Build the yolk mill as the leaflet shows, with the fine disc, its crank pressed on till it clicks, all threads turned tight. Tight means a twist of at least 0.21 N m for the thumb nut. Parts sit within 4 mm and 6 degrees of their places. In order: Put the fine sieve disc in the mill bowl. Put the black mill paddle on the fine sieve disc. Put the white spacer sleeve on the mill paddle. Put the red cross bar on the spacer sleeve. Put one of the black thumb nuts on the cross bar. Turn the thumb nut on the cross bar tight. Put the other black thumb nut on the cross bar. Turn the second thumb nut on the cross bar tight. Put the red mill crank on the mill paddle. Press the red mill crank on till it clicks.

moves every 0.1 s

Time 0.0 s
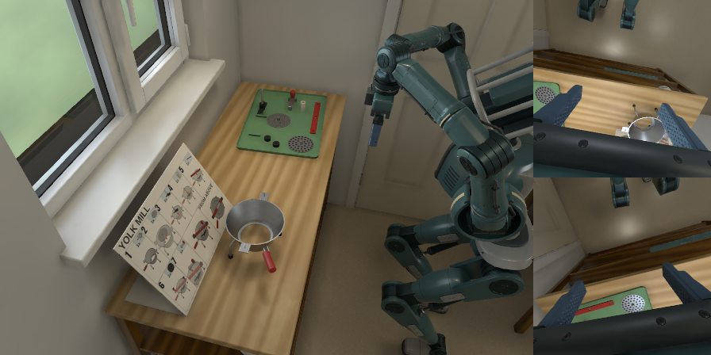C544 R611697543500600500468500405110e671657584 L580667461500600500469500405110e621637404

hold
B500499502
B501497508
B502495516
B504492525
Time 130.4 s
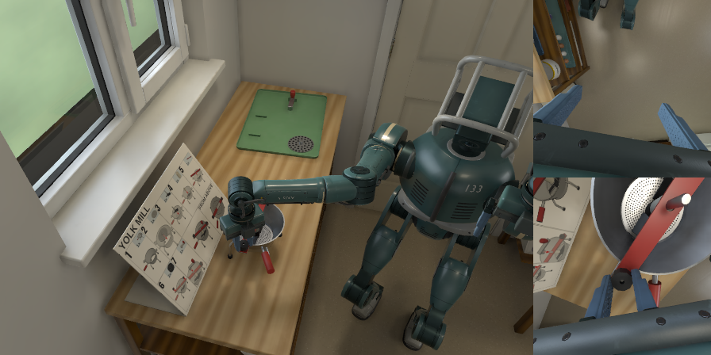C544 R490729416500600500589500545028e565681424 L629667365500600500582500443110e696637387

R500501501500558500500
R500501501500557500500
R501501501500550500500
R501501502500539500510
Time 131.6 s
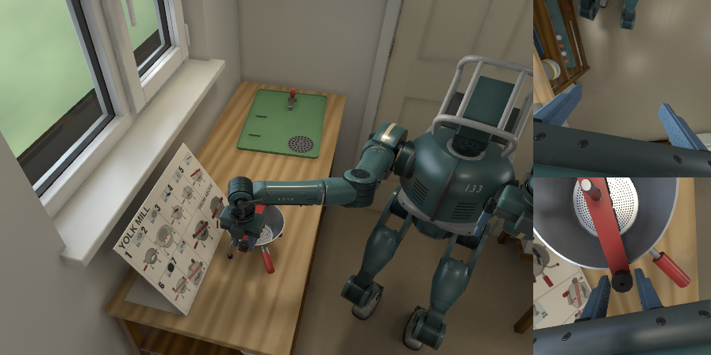C544 R490730416500600500597500475036e565682424 L629667365500600500582500443110e696637387

R500500500500443500500
R500500500500442500500
R500500500500442500500
R499499500500442500500
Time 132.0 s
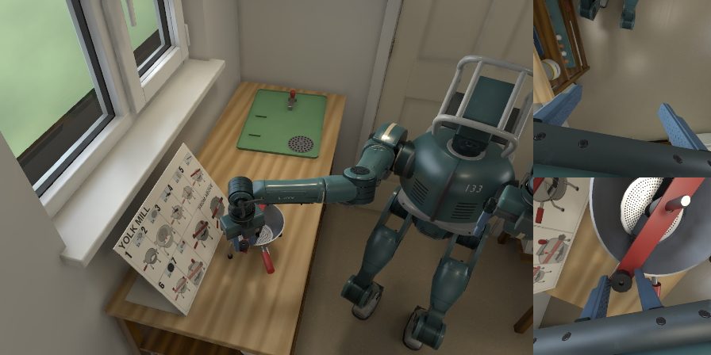C544 R490730416500600500584500554036e565680424 L629667365500600500582500443110e696637387

R499500500500442500500
R500500500500441500500e500492503
R501500499500442500500
R500499500500442500500
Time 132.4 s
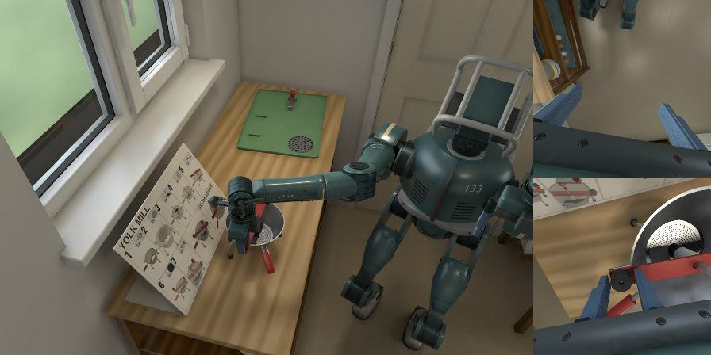C544 R490730416500600500526500596036e565678426 L629667365500600500582500443110e696637387

R500500500500442500500
R500500500500442500500
R500500500500442500500e499491505
R500500500500442500500
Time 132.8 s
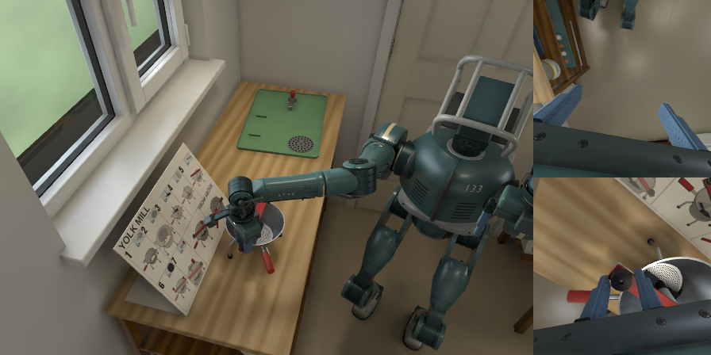C544 R490730416500600500438500578036e565675427 L629667365500600500582500443110e696637387

R499500500500442500500
R499500500500442500500
R500500500500442500500
R500500500500442500500
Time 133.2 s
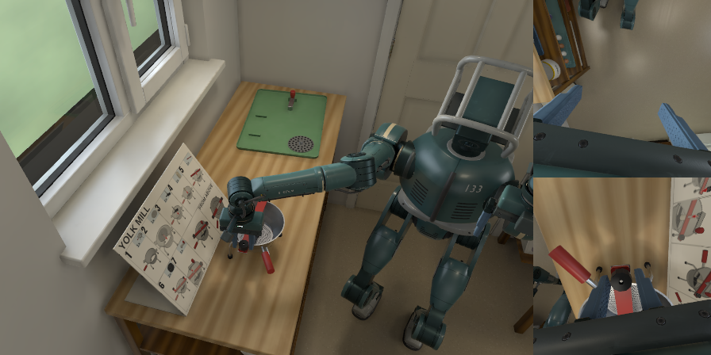C544 R490730416500600499400500507036e564672429 L629667365500600500582500443110e696637387

R500500500501442500500e497490507
R500499500501442500500
R500499500500442500500
R500500500500443499500
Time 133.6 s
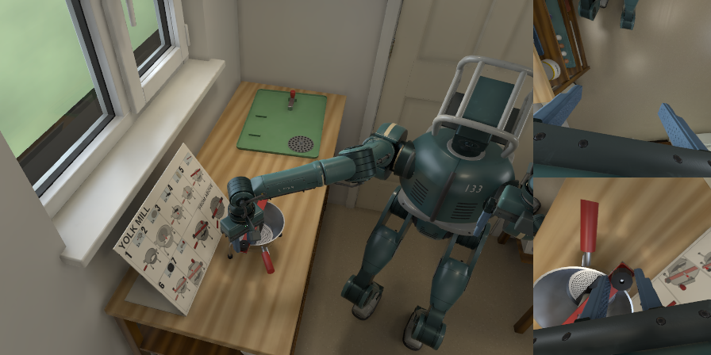C544 R490730416500600500428500431036e563668432 L629667365500600500582500443110e696637387

R500500500500451499500
R500500500500462500500
R500500500500478500500
hold
